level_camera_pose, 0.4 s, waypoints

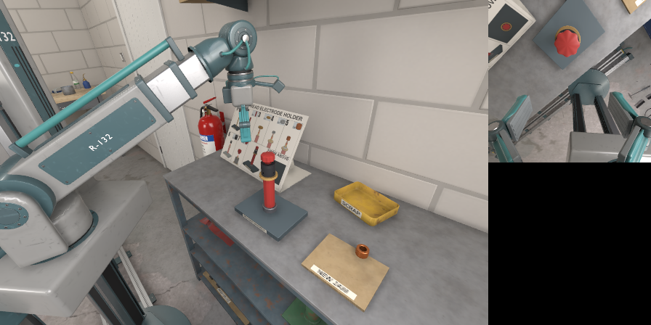R -17 235 565, 0 100 0, 3 0 -100, 96. Base. Camera 1336, -4 50 87, 100 9 0
R496559391500600500503500400096 B500500500

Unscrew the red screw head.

B561446550
